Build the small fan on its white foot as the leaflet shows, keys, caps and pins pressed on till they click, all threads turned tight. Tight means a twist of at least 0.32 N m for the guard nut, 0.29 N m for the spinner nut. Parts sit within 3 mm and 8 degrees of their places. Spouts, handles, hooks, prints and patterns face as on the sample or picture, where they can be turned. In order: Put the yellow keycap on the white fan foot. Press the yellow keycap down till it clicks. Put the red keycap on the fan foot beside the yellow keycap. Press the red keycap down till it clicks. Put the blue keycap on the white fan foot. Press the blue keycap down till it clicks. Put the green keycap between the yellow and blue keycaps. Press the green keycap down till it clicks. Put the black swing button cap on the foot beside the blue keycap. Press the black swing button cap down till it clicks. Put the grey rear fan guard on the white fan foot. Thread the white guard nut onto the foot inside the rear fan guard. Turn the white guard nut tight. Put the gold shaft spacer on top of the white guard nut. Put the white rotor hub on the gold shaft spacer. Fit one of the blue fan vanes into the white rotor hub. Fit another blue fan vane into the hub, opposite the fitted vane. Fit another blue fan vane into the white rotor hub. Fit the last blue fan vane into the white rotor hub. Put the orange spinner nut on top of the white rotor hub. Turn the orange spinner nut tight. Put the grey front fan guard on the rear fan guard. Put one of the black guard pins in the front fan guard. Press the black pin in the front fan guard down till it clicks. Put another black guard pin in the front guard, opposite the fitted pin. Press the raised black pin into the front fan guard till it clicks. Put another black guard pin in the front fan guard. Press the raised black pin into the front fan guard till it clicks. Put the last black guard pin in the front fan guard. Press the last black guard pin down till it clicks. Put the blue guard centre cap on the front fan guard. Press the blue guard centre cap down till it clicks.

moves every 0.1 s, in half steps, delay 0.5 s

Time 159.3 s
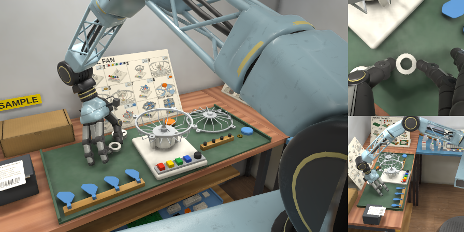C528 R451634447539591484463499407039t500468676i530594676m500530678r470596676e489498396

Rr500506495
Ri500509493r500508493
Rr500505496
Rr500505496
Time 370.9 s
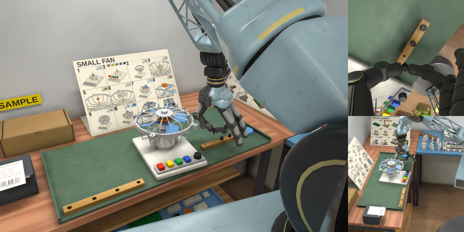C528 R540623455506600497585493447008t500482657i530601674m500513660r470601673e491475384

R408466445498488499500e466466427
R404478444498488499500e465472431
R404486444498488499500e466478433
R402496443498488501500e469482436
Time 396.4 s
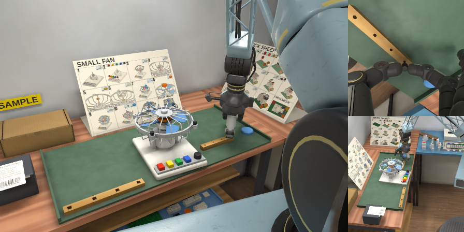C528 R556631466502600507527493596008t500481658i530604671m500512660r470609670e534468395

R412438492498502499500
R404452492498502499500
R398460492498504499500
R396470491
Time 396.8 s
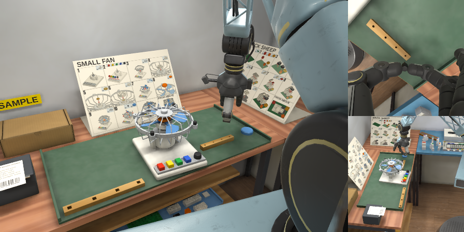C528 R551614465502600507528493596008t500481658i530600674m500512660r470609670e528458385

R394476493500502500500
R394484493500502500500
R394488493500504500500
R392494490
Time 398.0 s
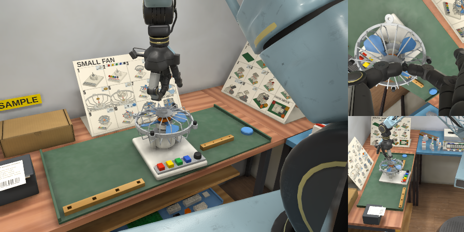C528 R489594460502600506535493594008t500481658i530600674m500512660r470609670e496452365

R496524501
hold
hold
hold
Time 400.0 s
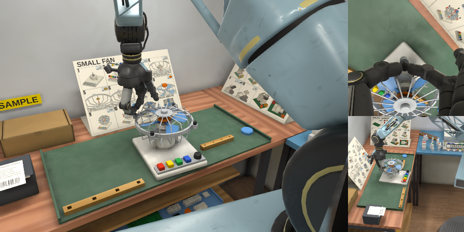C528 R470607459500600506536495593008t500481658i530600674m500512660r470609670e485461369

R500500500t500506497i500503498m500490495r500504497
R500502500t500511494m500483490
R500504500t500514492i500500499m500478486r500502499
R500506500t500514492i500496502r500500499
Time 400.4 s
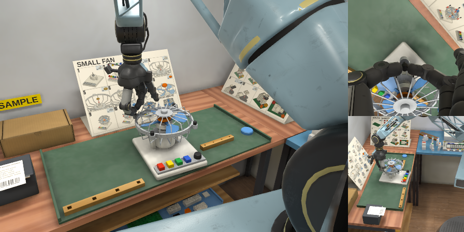C528 R470607459500600506536495593008t500481658i530600674m500512660r470609670e485462369

R500508500t500514492i500495503m500478486r500499500
R500510500i500495503r500498501
R501512498r500492504
R501516498r500492505
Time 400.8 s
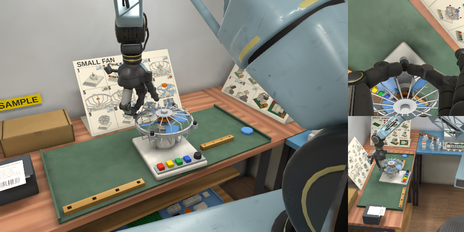C528 R470607459500600506536495593006t500482657i530602673m500511659r470609669e485462369

R500516500
R499512502t500514493i500499500r500494503
R500512500r500497501
hold
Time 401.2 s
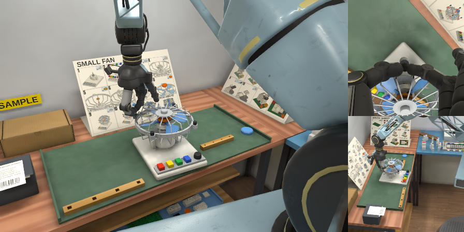C528 R470608459500600506536495593006t500482657i530597675m500511659r470608670e485462369

Rr500498501
Rr500497501
R500510500t500511495m500483490
R500506500t500504498m500493497r500501500
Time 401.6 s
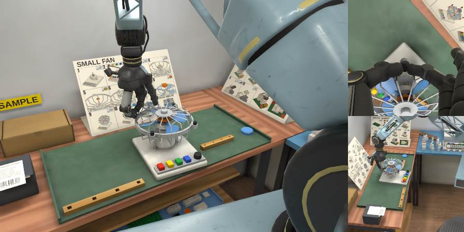C528 R470609459500600506536495593006t500483657i530595676m500511659r470599675e485463370

R500500500t500499500m500499500r500503499
Rm500500501
R500500500t500499500m500501500
Rt500499500
Rt500497500m500503500
Rt500496500m500503500
Rt500496500m500503500
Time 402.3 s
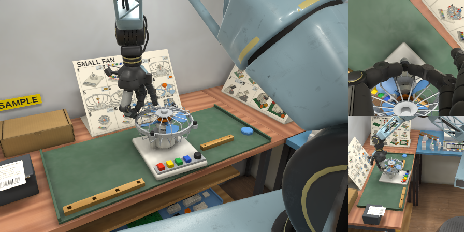C528 R470609459500600506536495593008t500481657i530595676m500512660r470598675e485463370

R500498500t500499500i500510495m500504500r500509495
R500486500t500501500i500517491r500516490
R501474502i500517490r500516490
R508474515503502497500t500502501i500516489r500516489
R511484526504502495500t500501501i500513490r500512491
R508500523504500495500r500508493
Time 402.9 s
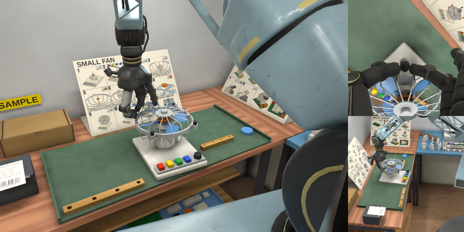C528 R470609459500600506536495593016t500477657i530595676m500516660r470598675e485463370

R505508512i500506496r500504496
R503514503i500504497r500504496
R502520501r500503497
R500524500
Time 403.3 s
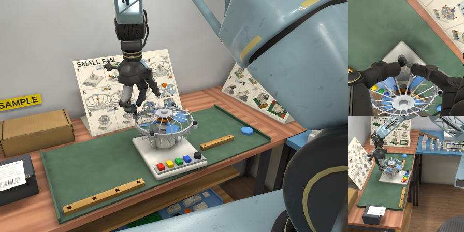C528 R471605461501600507537493593017t500479657i530615664m500519660r470618663e486461368

R500526500i500503497
R500528500t500497504r500503497
R502528499t500495506r500506495
Rt500493507
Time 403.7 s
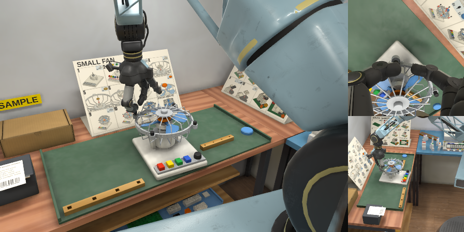C528 R471606464503600508537491593016t500480657i530624658m500519660r470620661e484463369

Rt500491509r500507493
Rt500490510r500503497
Rt500489511i500504496r500502498
Rt500488511
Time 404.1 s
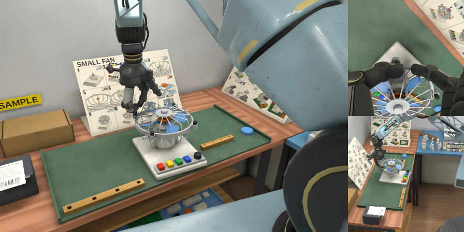C528 R471608464502600508537492593012t500484652i530621660m500519660r470618663e484464370

Rt500487512r500505496
Rt500486512
R501528498t500486511r500502498
R500528500t500486510
R501530498t500486510
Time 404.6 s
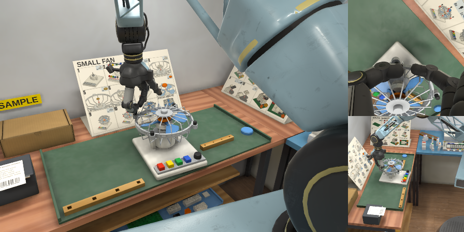C528 R471607464502600507537492593012t500484653i530622660m500519660r470621660e485464371

hold
Rt500486510
Rt500485511
hold
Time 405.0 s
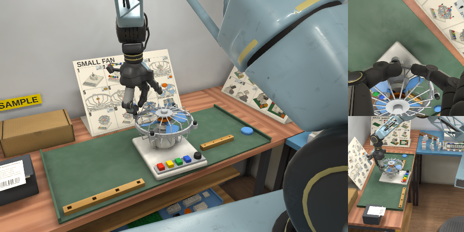C528 R471608464502600507537492593015t500481657i530622660m500519660r470625656e485464371

Rt500484511
R501528498
R501516498t500484511
R501502496t500481510m500503500
R504478495t500477509i500505496m500506500
R514456496502496499500t500474506m500509500
R546448506502492499500t500479500i500503497m500511500
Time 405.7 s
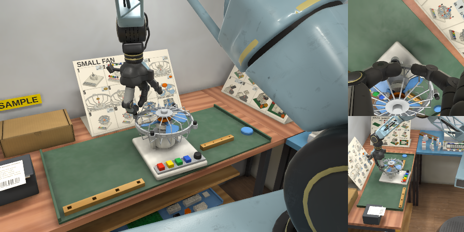C528 R472608464502600507537493593016t500480657i530622660m500519660r470625657e485464371

R582454513502488499500t500497495m500511502
R605474518500484500500t500504497m500510505
R611488519498482499500t500507498e563480521
R613498520498480499500t500505499m500504503e561488525
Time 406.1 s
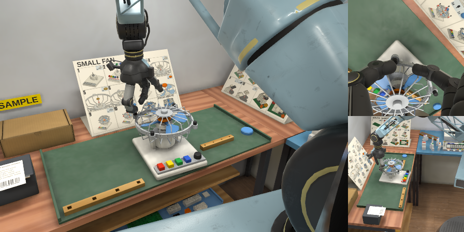C528 R472604464503600507536492593034t500465666i530624658m500523660r470625657e485463370

R614502518500480500500t500503500
R614502518500482500500t500501500
R616498519500482500500
R614502518500482500500
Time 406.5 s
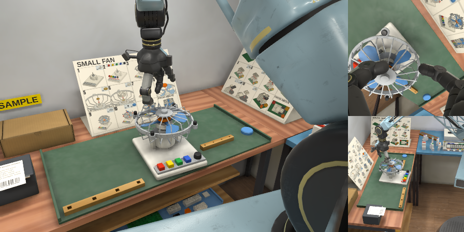C528 R489596466502600508527491596055t500457663i530625656m500535663r470625657e495455369

R616504519500482500500
R614508518498482499500
R613514520498482499500
R611520519500480500500
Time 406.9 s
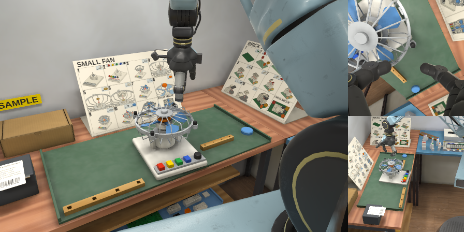C528 R512596470501600508513492599054t500460663i530625656m500537665r470625657e509453374

R612526517501480498500
R608536516501482498500
R602548516500482500500
R593564516500482500500e563544540
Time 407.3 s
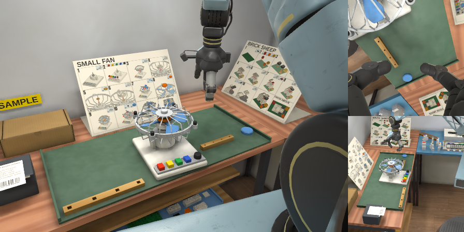C528 R536597474500600507500493600054t500460663i530625656m500538665r470625657e524453380

R584576513500482500500e556552542
R560584510500484500500
R541584508502486501500
R526574504502490499500
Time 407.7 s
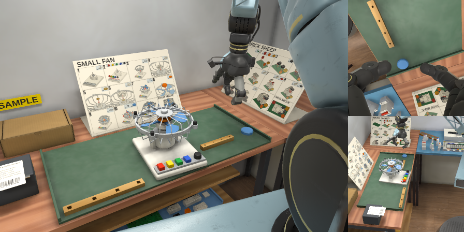C528 R558604477499600507486493599054t500460663i530625656m500538665r470625657e538457386

R512560502502492499500
R504540501
R502526501500498500500
R500510500
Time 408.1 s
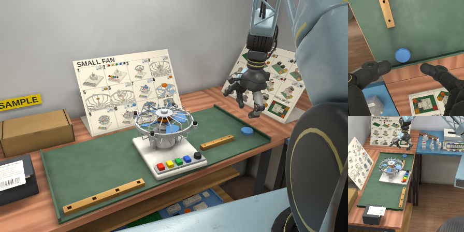C528 R574619480498600506473494596054t500460663i530625656m500538665r470625657e551467395

hold
hold
hold
R502510501
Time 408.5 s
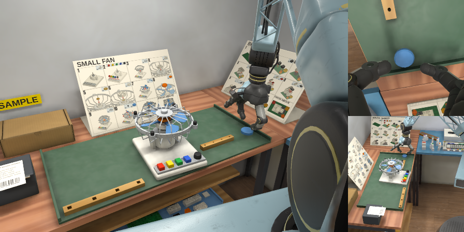C528 R576631480498600507469493595054t500460663i530625656m500538665r470625657e556475400

R502520499
R502530499
R500532500
R500526500
R502516501t500502497m500498497
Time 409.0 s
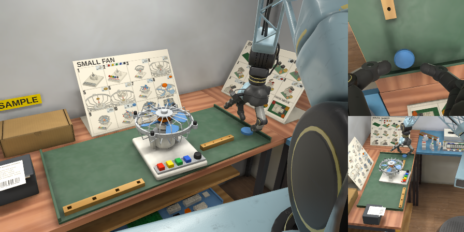C528 R576632480497600506468493595054t500460663i530625656m500538665r470625657e556476400

R502508501t500505495m500495495
R500506500
R500504500m500496498
R500502500m500496500
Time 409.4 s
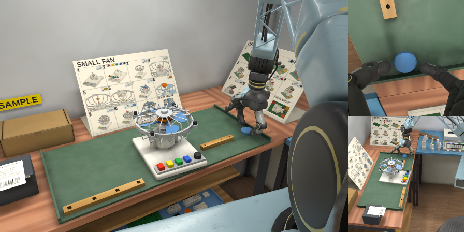C528 R577637480497600506468493595054t500460663i530625656m500538665r470625657e557480402

Rt500501500m500495500
Rt500502501m500495500
Rt500498501i500499501m500499499
Rt500500501i500497503m500496498r500497502
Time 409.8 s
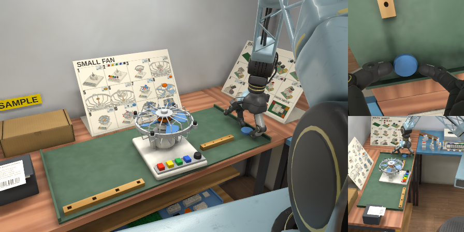C528 R577640480497600506468493595046t500464659i530625656m500533661r470625657e557482403

Rt500501500i500493506m500495498r500493506
Rt500502500i500493506r500493506
Rt500503499i500492506r500492506
R501490498t500503498i500492506r500492506
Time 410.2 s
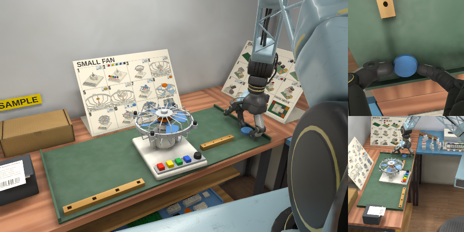C528 R577640480497600506468493595042t500465658i530625656m500530661r470625657e557482403

R501474498i500492506r500492506
R498452499i500492505r500492505
R492438498t500504499i500492505m500494499r500492505
R483420495i500494504r500493504
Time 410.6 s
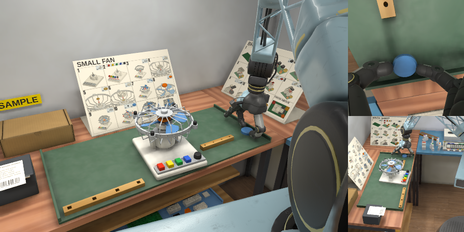C528 R577640480497600506468493595041t500464658i530619662m500529660r470619662e557482403

R474410490i500493504r500493504
R459404485
R446412479i500497501r500496502
R432420475i500498501
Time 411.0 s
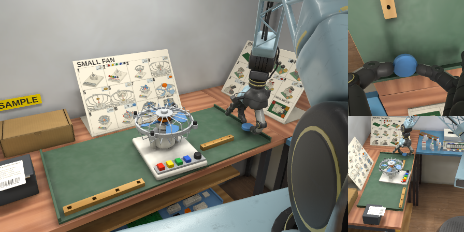C528 R577633480497600507468493595040t500465657i530609669m500529660r470609669e557478402

R423432472e445448454
R416442468
R408452466
R406460467
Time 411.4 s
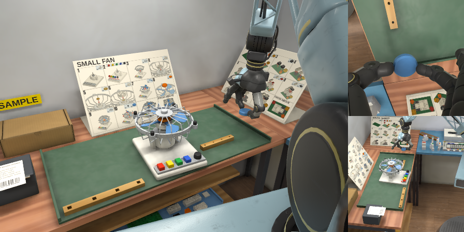C528 R570615478498600507468493595040t500466657i530602673m500529661r470601673e552466394

R404468464
R402476464
R400482463
R398486465
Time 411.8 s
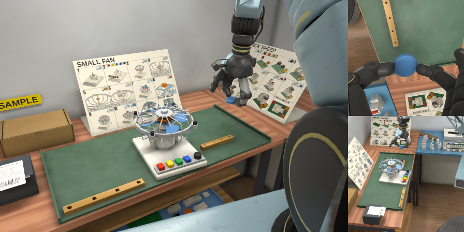C528 R554601472498600507468493595040t500466658i530600674m500529661r470600674e542454384

R398490465
R398492463499498502500
R398496463
R406502465
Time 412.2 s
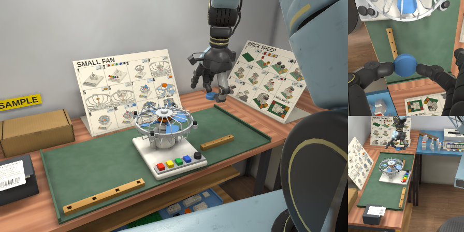C528 R534595465498600507469493595040t500466658i530600674m500529661r470600674e532447375

R416506468e450500480
R434516476e457506489
R455526484e470512501
R479528494e486512510
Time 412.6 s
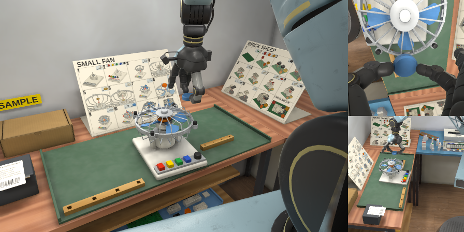C528 R513593457498600507468493594040t500466658i530600674m500529661r470600674e522444369

R494520498e495508511
R501510498e500504506
Re502502501
R500500500
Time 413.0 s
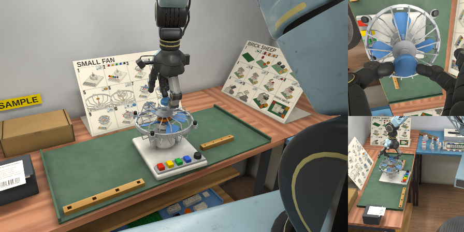C528 R497595451498600507468493594040t500466658i530600674m500529661r470600674e512443365

hold
hold
hold
R501502498510500503500
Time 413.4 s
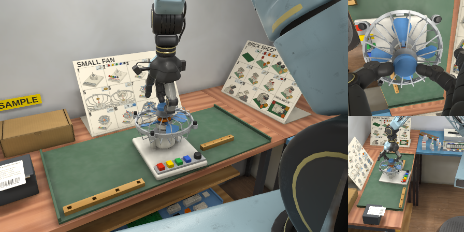C528 R495599451497600507468493594040t500466658i530600674m500529661r470600674e510445366

R501506498515500507500
R501510496513500506500
R501516498
R500514500
R500508500
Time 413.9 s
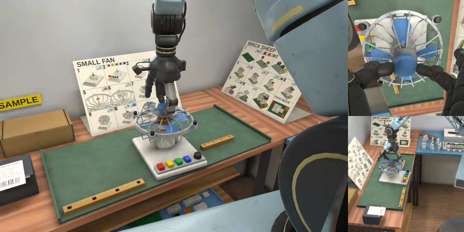C528 R495599451497600507468492594040t500466658i530600674m500529661r470600674e510446366

hold
hold
Rm500493497
hold
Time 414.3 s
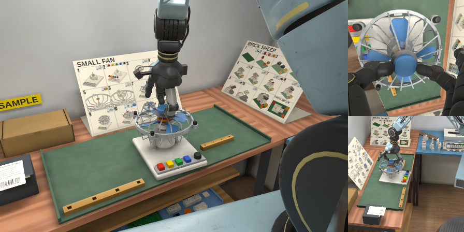C528 R495601450494599514468485593040t500466658i530600674m500529661r470600674e512444365

Rt500502500m500495498
R500496500t500501500m500498499
R500492500t500499500m500501500
hold
Rt500499500m500501500
Rt500498500m500502500
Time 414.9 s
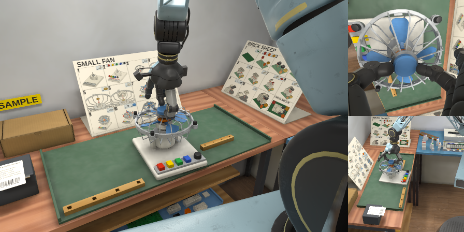C528 R495602450494599514468485593040t500466658i530600674m500529661r470600674e512445366

Rt500497501i500509495m500505499r500509495
Rt500495505i500516490m500507502r500515491
Rt500497504i500516489r500516490
R500500500492500498500t500499501i500514489r500515489
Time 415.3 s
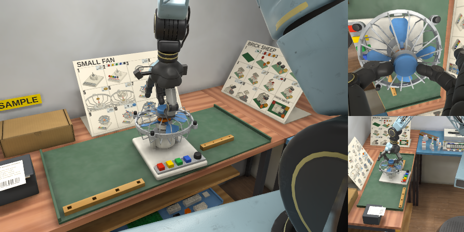C528 R495601451494599514468485593041t500465658i530600674m500530661r470600674e513444366

R499498502478500491500i500510492r500511492
R498496506472500487500t500505496i500508494m500497497r500508493
R496492507t500508497m500493497
R501492504t500510498m500490498
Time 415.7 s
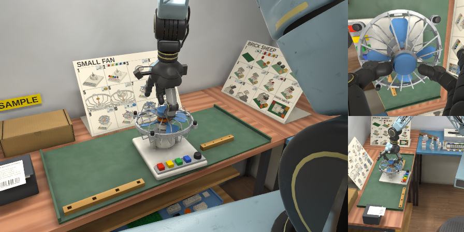C528 R495601451494599514468485593048t500463659i530608670m500534661r470607670e513444366

Rt500509499m500489499
Rm500493500
Rt500506500m500495500
Rt500503500m500496500
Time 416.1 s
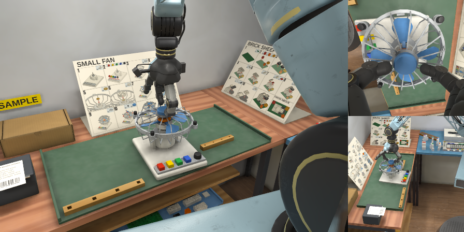C528 R495600451499600502467497595051t500462660i530623658m500536662r470623659e509448368

hold
R500502500t500502500
Rt500499499m500498499r500499501
R500502500t500499500m500499500r500500501
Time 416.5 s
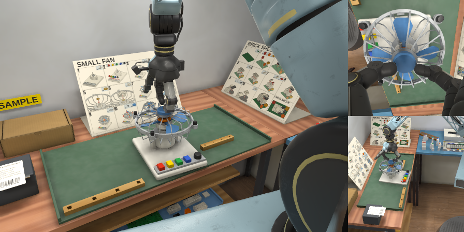C528 R495600451500600500468500595029t500472658i530625657m500525660r470625657e508448369

R500502500t500499500
R500506500t500502499i500498501m500497499r500498502
R500512500t500501500i500500499m500501500r500500499
R500518500t500503500i500501499m500501500r500500499
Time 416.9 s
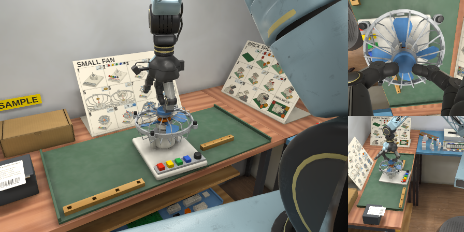C528 R495600451500600501468500595023t500475658i530625657m500521660r470625657e508448369

R500522500
R499524502t500501501i500500501m500499501r500501500
R499526502t500502501i500493506m500496500r500498502
R499528502t500502501r500494505
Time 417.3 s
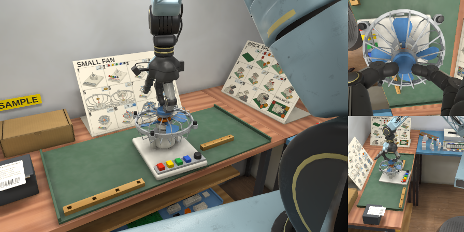C528 R495600451500600501468499595022t500475658i530624658m500520660r470624657e508449369

Ri500491507m500496500r500493506
Ri500495503r500492506
Ri500498501r500492506
Ri500501499r500492506
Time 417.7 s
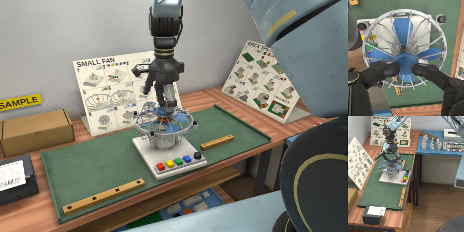C528 R495601451500600500468500595021t500476656i530625656m500520658r470625656e508449370

Ri500503498r500492505
Rr500492505
R499520502t500501502i500505496m500498501r500495503
R499508502t500496505i500509493m500506506r500505497
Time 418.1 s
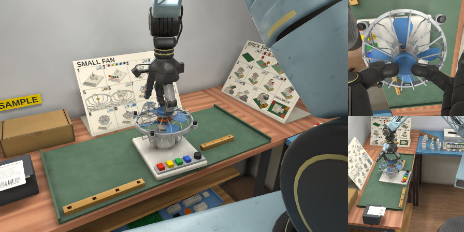C528 R495601451500600500468500595021t500475655i530611668m500520658r470618662e508450370

R499488502500500500500t500487510m500516510r500515490
R500464500t500483510i500517487m500520509r500518487
R501436496t500483508m500522509
R502410492t500491503m500511504
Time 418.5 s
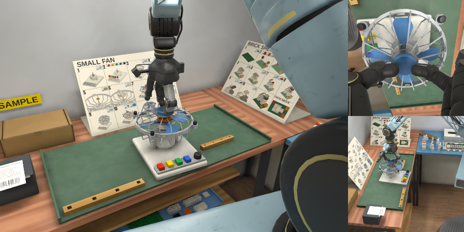C528 R495601451500600500468500595021t500476655i530608670m500519658r470608669e508450370

R504400487i500505496m500504502
R508402480i500504496
R512416468t500501500i500502498
R515438459t500501499i500502498m500499499
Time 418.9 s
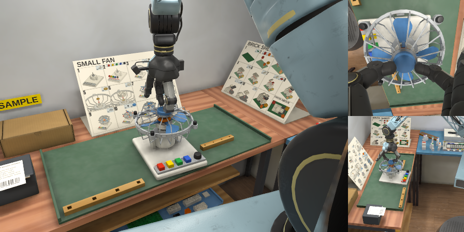C528 R495598451500600500468500595041t500467663i530613667m500531666r470619662e509448368

R515464459t500500499
R513486464t500499500
R507496477
hold
